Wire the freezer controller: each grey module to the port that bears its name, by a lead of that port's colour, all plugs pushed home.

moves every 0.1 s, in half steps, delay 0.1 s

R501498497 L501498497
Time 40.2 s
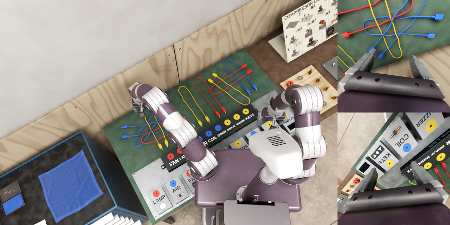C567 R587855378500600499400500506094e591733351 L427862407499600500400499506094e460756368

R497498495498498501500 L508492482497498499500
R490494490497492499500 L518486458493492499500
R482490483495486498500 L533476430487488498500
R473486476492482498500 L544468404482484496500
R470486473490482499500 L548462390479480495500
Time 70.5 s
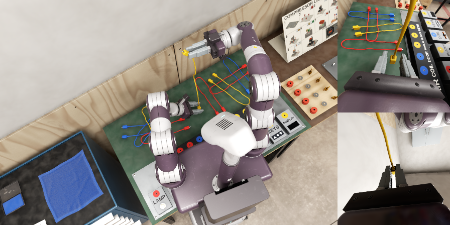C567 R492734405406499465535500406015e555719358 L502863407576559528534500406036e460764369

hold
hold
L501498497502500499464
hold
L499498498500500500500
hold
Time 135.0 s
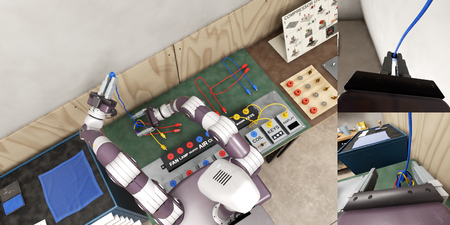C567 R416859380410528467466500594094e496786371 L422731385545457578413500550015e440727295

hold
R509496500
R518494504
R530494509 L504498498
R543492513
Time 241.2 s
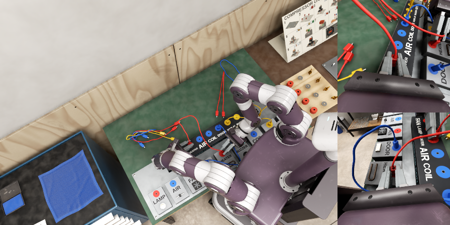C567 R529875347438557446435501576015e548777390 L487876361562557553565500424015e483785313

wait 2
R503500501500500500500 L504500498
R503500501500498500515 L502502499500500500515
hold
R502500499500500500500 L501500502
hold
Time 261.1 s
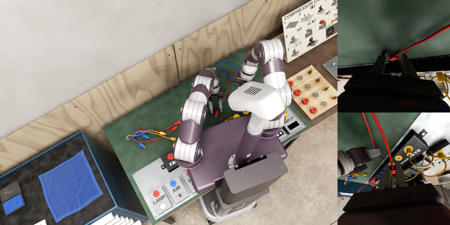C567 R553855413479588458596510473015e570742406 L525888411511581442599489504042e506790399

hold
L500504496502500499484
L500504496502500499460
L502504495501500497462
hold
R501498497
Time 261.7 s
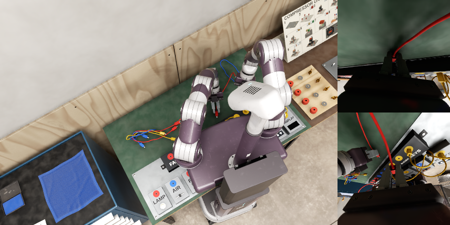C567 R553855414479588458596510473015e570742406 L525888411511581443599489504015e506790399

hold
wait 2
L502502495502500499512
L502500495500498500500
L496500493499490507500
L496500493499482512500
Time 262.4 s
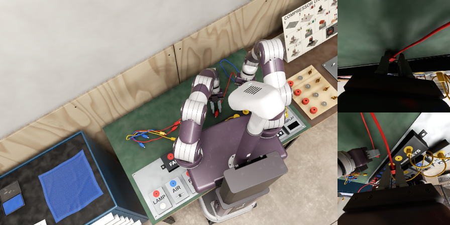C567 R554855414479588458596510473015e570742406 L525888411511581443599489504027e506790399

L496502493499480514500
L496504493498480513500
L497504495499486510500
hold
L499502494
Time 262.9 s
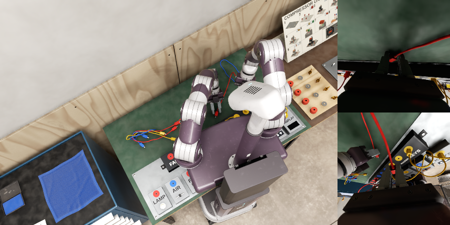C567 R554854414479588458596510473015e570742406 L525888410512582444598500520027e506789399

hold
hold
Re499500498 L495500496500504500511e505492513
Re499500498 L492498493500508500500e508482523
Re499500498 L494498489e507482517
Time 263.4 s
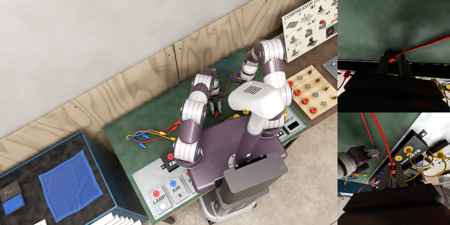C567 R554854414479588458596510473015e570742406 L524888410511582444598500519038e506788400

L499498489
L500500491
L500502491
hold
hold
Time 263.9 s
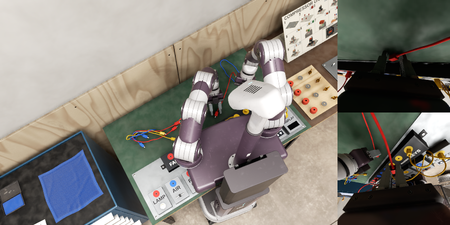C567 R554855414479588458596510473015e570742406 L524888408510582444599500517038e507785401

hold
L500500491498500501491
L501500488498500501484
hold
hold
L498502496500500500490
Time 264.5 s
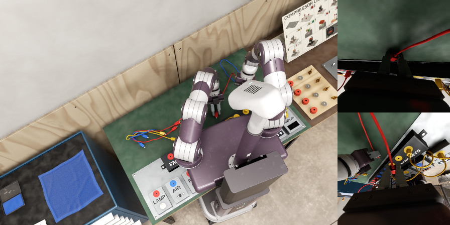C567 R554854414479588458596510473015e570742406 L524888407510582444599500517022e507785401

L498502496500500500490
L498502496500500500492
L498502496500500500492
L498502496500500500493
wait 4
L499486498502500499500
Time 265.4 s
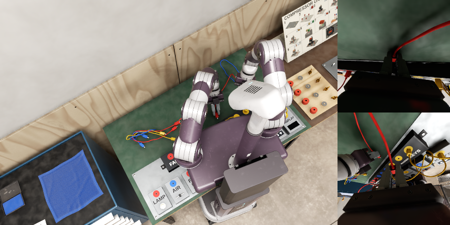C567 R554855414479588458596510473015e570742406 L524888407510582443599500517015e507785401

R498492496502496504500 L500470500506502499500
R495470496507484512500 L499450507521504493500
R492448493511470521500 L499438514540506485500
R481424485516452530500 L495428528559508475500
R467412477520438537500 L486426542567508468500
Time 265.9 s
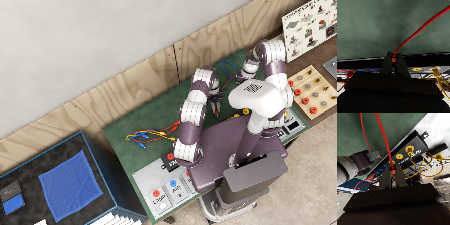C567 R553849414476588460597519484015e571738401 L524879409513589457599492514015e506771396

R449418468521434539500 L460428553563510469500
R435430460517436536500 L437436559555510475500
R428444455514440534500 L412450552546512484500
R424454452512448535500 L396460538539512493500
R423464450509456534500 L387468522532512501500
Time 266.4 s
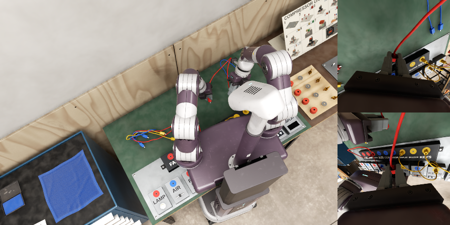C567 R540830405471587460579545542015e570729383 L512862422534594504594466494015e490752380

R424468448506458533500 L382472509528514505500
R426472447506462533500 L381478498523516508500
R425476450506464533500 L380482492521516509500
R425480450507464530500 L378482484519518510500
R425482450507462530500e490502494 L379482479518518508500e453504464
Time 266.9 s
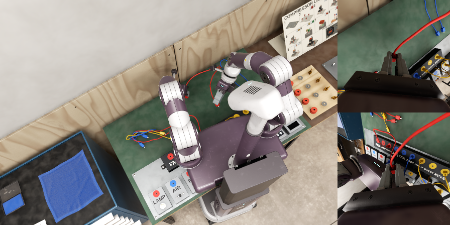C567 R518822391463580453538559571015e567728376 L477855424533591525592474473015e471749368

R425484450507462530500 L383484472516520509500
R425486450509464529500 L384484467516520509500
R426490451511464528500 L388484461515520508500
R432494455512466526500 L397488456513520507500
R447496465509474520500 L422490460508516507500
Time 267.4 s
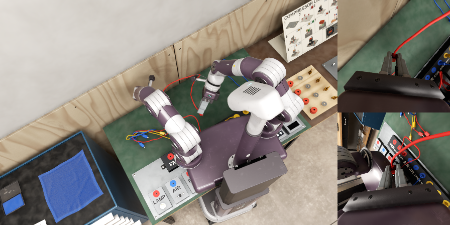C567 R498819379461575447497556583015e560730376 L446851416532588534588486454015e459751360

R464498476506482515500 L450494470505512504500
R484498488 L479496486
L495498496
hold
hold
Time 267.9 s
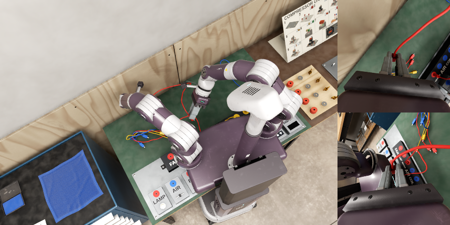C567 R491818374460574445483552583015e558731376 L437850411532588534585490448015e456751359

hold
R502500499
L504498500
R504500500
L504498500
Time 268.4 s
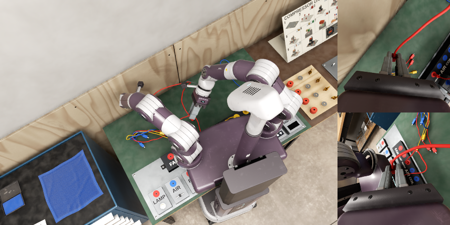C567 R491818374460574445483552583015e558731376 L437850411532588534584489448015e456751359

hold
hold
hold
B499497504
B497488516
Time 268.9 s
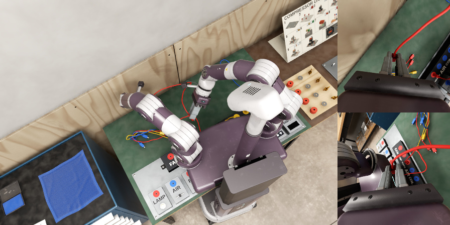C567 R492818375460574445483552583015e558731376 L437850411532588534584489448015e456751359

B495476533
L511494499 B493465549
L513494500501500502500 B492457560
B491452567
B491451568
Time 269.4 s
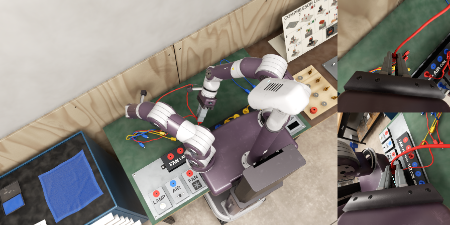C567 R503818370469574440470552580015e566731381 L443850398526588539592490461015e467751350

B492454564
B493462554
B494472540
B497485521
hold
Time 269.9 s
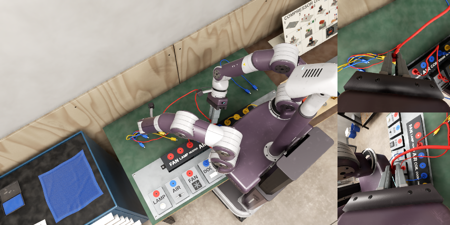C567 R517818367481574435455552572015e577731391 L453850383518588543597490480015e486751340

hold
R495500498
hold
hold
hold
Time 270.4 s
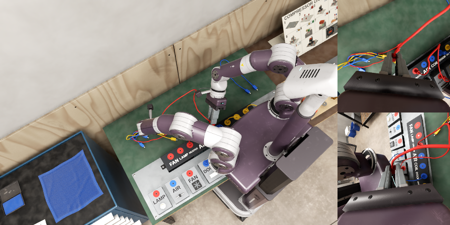C567 R515819367482574435455552572015e577731392 L451850382518588544597490480015e487751340

hold
hold
hold
hold
hold
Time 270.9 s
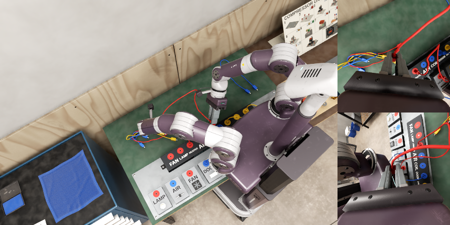C567 R516818367482574435455552572015e577731392 L452850382518588543597490480015e488751340

R491498480499492507500 L488494473501504502500
R475498459501482515500 L471492443503510505500
R461502441503474523500 L462494409503516505500
R454508432502470529500 L463496388503518505500
R451514426501468531500 L471498375502520504500
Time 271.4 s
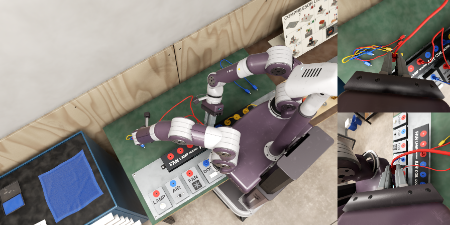C567 R510819358482573434439545565015e573732390 L446849369519588544596493472015e485751335

R452520428501470531500 L484500373503520501500
R452530433499470532500 L499504371504520498500
R451542438498472535500 L511508373505520497500
R448564446498474535500 L519518383512518498500
R453586455497474533500 L524526401517514498500
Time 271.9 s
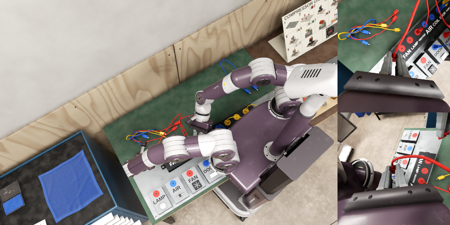C567 R496828341482568429414524545015e560741385 L443850336527585545590495456015e479755319

R463606470497474529500 L521538438520506498500
R474618485497476524500 L515546478522502499500
R486624496494478519500 L520550516529500491500
R495620503492480518500 L528548539534500484500
R500596504492486515500 L532538542532502480500
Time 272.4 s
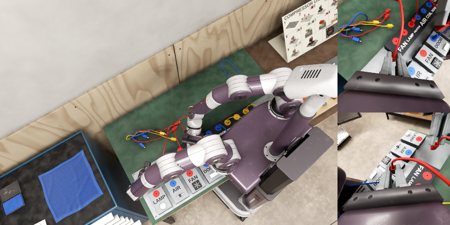C567 R488857334486561422403506523015e542765383 L448862327533571562588501452015e473766307

R502562504494492510500 L528524530525504484500
R504530503497496506500 L517510516515502490500
L510502506
hold
hold
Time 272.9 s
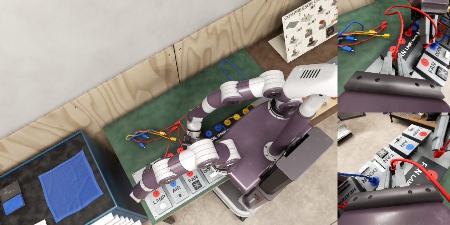C567 R488868335486557419401500517015e536779384 L453867333541557571587500451015e467778305

hold
R502500499
hold
hold
hold
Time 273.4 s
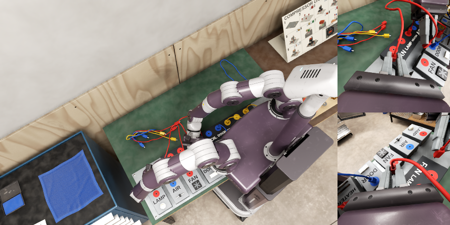C567 R488869335486557419401500517015e536779384 L453867333541557571587500451015e468778305

hold
R503498501
R503496501
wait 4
R498502480 L512502518
R496506459 L523506535
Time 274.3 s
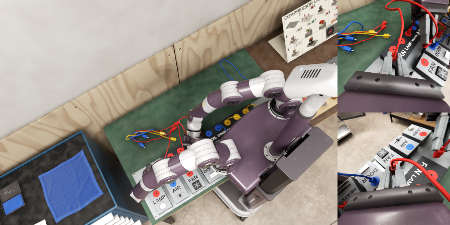C567 R488868335486557419401500517015e536779384 L453867333541557571587500451015e468778305

R495512448 L531506545
R496514450 L531506545
R497514461 L523508535
R498512476 L514510522
R501512488 L507510510
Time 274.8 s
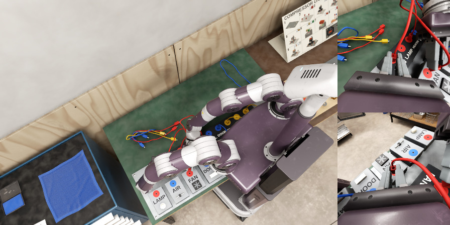C567 R486872324486557419401500517015e535783377 L459869343541557571587500450015e469777310

R501512497 L504512503
R503510501 L503510501
R503510501 L503510501
R503508501 L503510501
R502508499 L503510501
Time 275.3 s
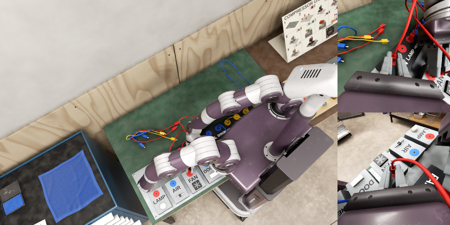C567 R486875322486557419401500517015e534786376 L459872344541557572587500451015e468779311

R503508501 L503510501
R503506501
hold
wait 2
L505508502
L506510503
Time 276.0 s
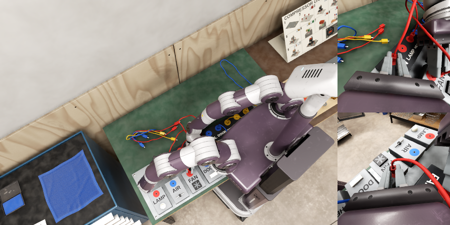C567 R486875322486557419401499517015e534787376 L459872344541556572587500451015e468780310

L509512504
L510512506
L510512501
L509512500497502499500
L506508499
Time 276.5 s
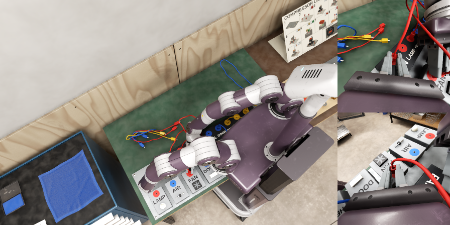C567 R486875322486557419401500517015e534787376 L460873344540557572587501451015e468780310

L504506498
L500506500
L496506502
L497506504
L497506506
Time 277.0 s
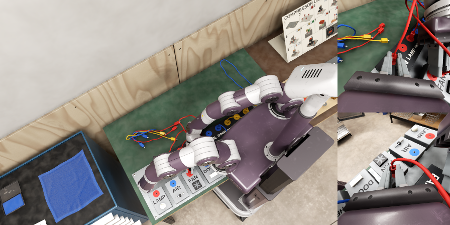C567 R486875322486557419401499517015e534787376 L460873344542556572587500450015e467781311

L499506507
L502506508
L504506507
L505506504
hold
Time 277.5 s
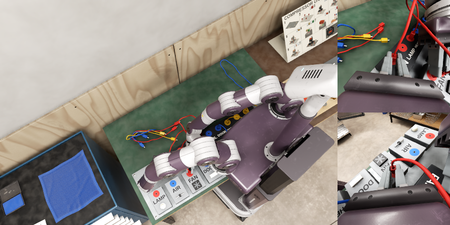C567 R486875322486557419401499517015e534786376 L460873344541557571587500450015e468780311

L504506503
hold
hold
R502510499 L504510503
R503516496 L505514504
R502520495 L506518506
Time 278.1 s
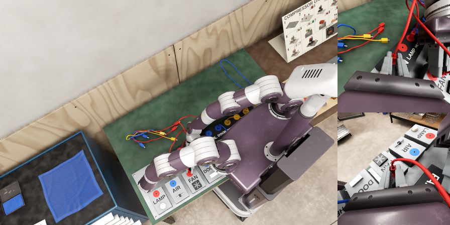C567 R486875322486557419401499517015e534787376 L460874344541557572587501450015e468781311

R501522493 L507522508
R502518495 L506522506
R502518499 L503522505
hold
R503518496
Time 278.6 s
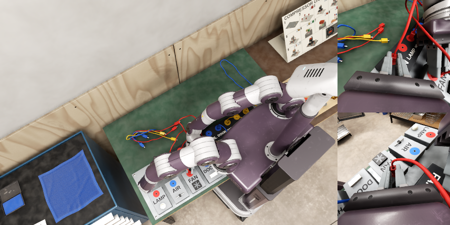C567 R486877322486556419401500517015e533788376 L460874344541556572587501450015e467782310

hold
hold
R500508500 L505510502
R499500503 L505498497
R499498503 L505496497
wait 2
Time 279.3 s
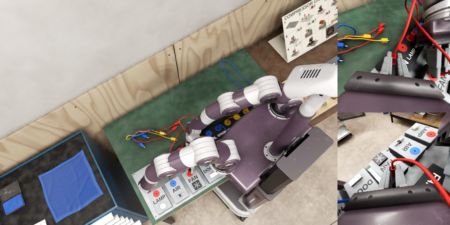C567 R486877322487557419401501516015e534788376 L460874344540556572587501451015e468780311

L504502500
L504508503
L505512504
L506518506
hold
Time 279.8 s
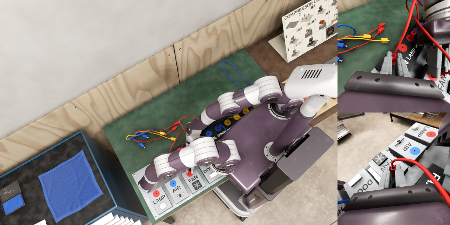C567 R486877322486558419401500517015e534787376 L460874344541556572587501450015e467781311

L504518503
hold
L505518504
hold
hold
L505508502e506502503
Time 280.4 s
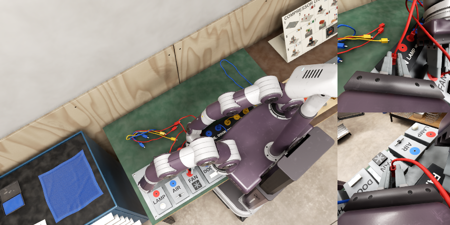C567 R486877322486557419401500517015e534788376 L460874344541556572587501450015e467781310

L506498499e511496503
L505496497
hold
hold
R501500502 L504498498
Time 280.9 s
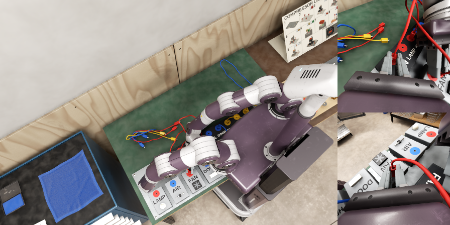C567 R486877322487557419401501517015e534788376 L460874344540557572587501451015e469780311

R503500501500500500515 L502500499500502500515
hold
L501500502500500500500
hold
R504498503 L501496497
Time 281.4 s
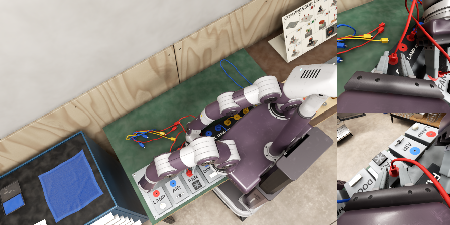C567 R486877322487557419401501516030e534788376 L460874344541557572587501450030e469781311

R505488518 L494486485
R507474535 L486474469
R511458551 L476456456
R512442560500500500540 L473440451499500498494
R510422549496500500540 L480424463492494493500
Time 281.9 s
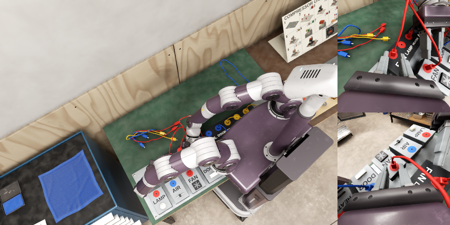C567 R487870330486557419401500517030e535782380 L455867337540557572587501450030e469778308

R507404535489504501540 L486410483482484487500
R505400527483508502524 L496406509467472472500
R503402530479512502500 L499412532456462460500
R501420545479514502500 L501430556451456456500
R500438559481516503500 L500448575451454456500
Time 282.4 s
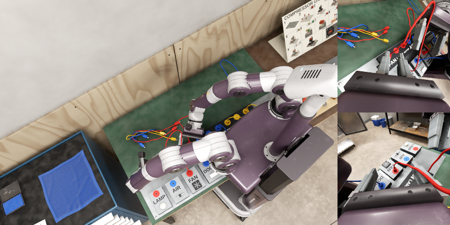C567 R488845341478545413403501526094e544765390 L453843340538568562592466481024e478755314

R500458575486518503500 L500468593451452456500
R499472591488520504500 L502484606450450459500
R501484604491522505500 L506500613452450462500
R503492612493522504500 L511512612455450463500
R504496616493522504500 L516528605452448462500
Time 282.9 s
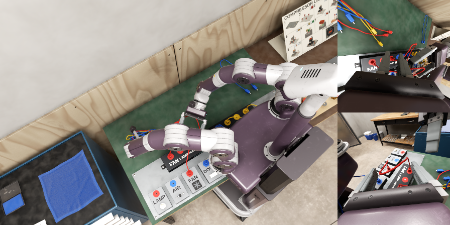C567 R487838363462535415409501541094e549762399 L453840364540578548572441535024e481749328

R501498620493524504500 L517544595449448464500
R501498624494524506500 L520562583447450465500
R504498625494526506500 L523578572444450469500
R505498622494526506500 L530592559442450472500
R505500620496526505500 L536600549442452477500
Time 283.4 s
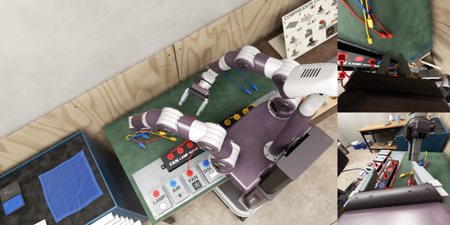C567 R488837395442528423420501560094e554765415 L457855386548583529526455585024e475756347

R505500615496524505500 L540604540443454478500
R506500608496524505500 L539600534447458481500
R505500581496518505500 L531578524460468485500
R503498553499512503500 L521552514475478491500
R503498526501506502500 L512526505486488496500
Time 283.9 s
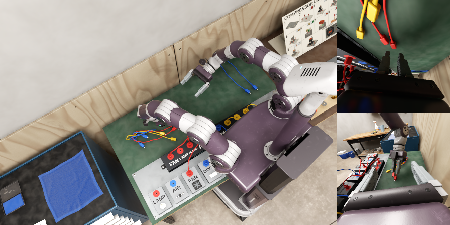C567 R489838421428523434433501574094e559769427 L465878395556582510488496599024e469776364

L506510499
hold
hold
hold
hold
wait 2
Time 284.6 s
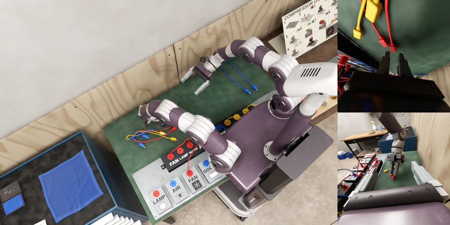C567 R489837423427523436434500575094e560770429 L466880396557582509485500599024e469779366

hold
R503498496
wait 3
L514502504498490508489
L525506509495480516500
L538510511494468526500
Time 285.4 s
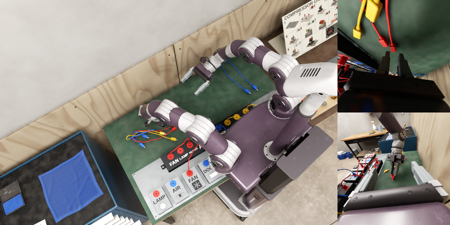C567 R488837423427523436434500575094e560770429 L468881396553584510480501598012e472776366

L543516513491462530500
Re496502502 L534520509491466525500e549480507
L522524504494476519500
L506524499
L494520494499496503500
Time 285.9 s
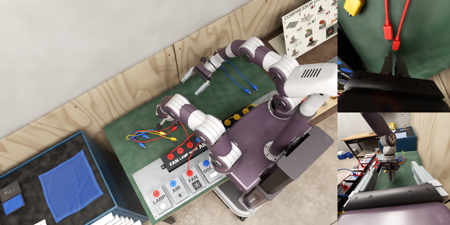C567 R489837423427523436434500575094e560770429 L475886399532593516455500589013e481771367

L489514492
L490504494
hold
L499500498500500500487
hold
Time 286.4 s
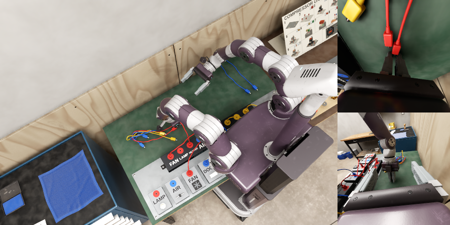C567 R489837423427523436434500575094e560770429 L473889398530594516454500589013e480773367

hold
hold
hold
L506496506
L512492514
